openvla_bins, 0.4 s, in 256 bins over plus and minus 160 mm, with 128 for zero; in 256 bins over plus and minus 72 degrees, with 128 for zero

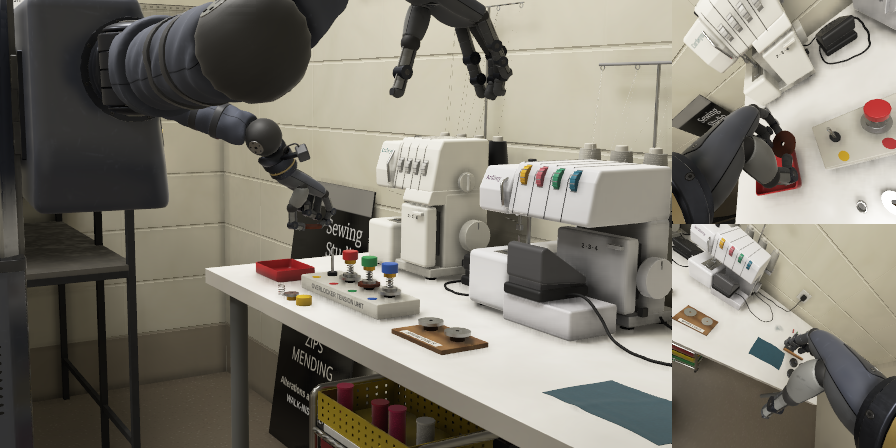R 124 -158 1026, -1 99 15, 91 -6 42, 96, tips 15 -12 123, 21 106 124, 4 106 125, -13 107 122, -28 104 102. L -51 15 1806, 0 99 15, -77 9 -63, 20, tips 17 -23 106, 17 -71 108, 6 -45 63, -10 -43 55, -22 -42 51. Base. Camera 1134, 1 -99 -15

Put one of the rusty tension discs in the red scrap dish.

128 128 128 128 128 128 255 128 128 128 128 128 128 128 128 128 128 128 128 128 128 128 112 125 148 128 100 124 13 128 128 128 128 128 128 128 128 128 128 128 128 128 128 128 128 128 128
